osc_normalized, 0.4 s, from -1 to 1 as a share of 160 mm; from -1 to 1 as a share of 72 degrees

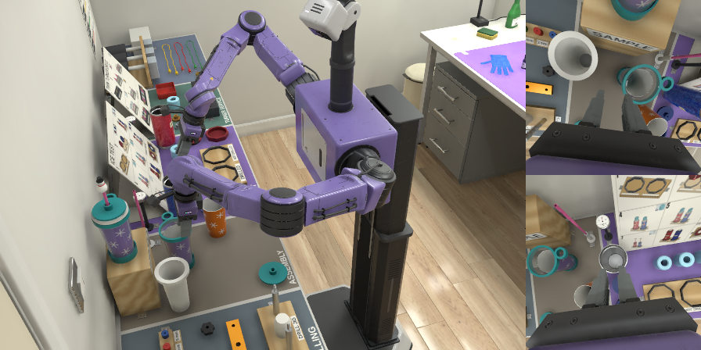R 487 -246 1065, 42 -1 -91, 0 -100 1, 20. L 531 47 1020, 16 -10 -98, 1 -100 10, 33. Base. Camera 547 1139 2019, -18 -77 -62, -96 27 -6

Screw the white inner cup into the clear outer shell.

[0.000, 0.000, 0.000, 0.000, 0.000, 0.000, 0.57, 0.251, 0.348, -0.040, 0.017, 0.088, 0.319, 0.29, 0.000, 0.000, 0.000]
